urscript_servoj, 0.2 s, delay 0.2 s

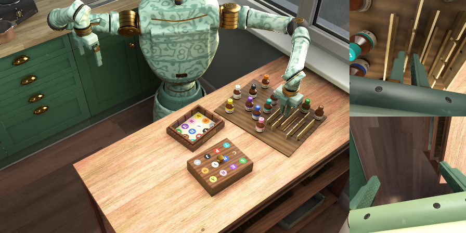R joints 164 78 -114 115 -132 159 -160, 362 -392 329, -1 1 -100, 74 67 0, 110. L joints 106 68 -102 92 120 -97 5, 516 429 64, -1 0 -100, 75 66 -1, 13. Torso joints 222. Base. Camera 1656 -99 1237, -71 2 -71, 7 100 -4
servoj([2.8697, 1.3551, -1.9868, 2.0089, -2.2966, 2.7833, -2.7976]) # right
rq_move(0) # right
servoj([1.8478, 1.1843, -1.7787, 1.6120, 2.1020, -1.6924, 0.0859]) # left
rq_move(225) # left
set_torso([0.222])
set_base([0.000, 0.000, 0.0000])

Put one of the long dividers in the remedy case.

servoj([1.7969, 1.1754, -1.7788, 1.5982, 2.0545, -1.6269, 0.0576]) # left
set_base([0.000, 0.000, -0.0003])
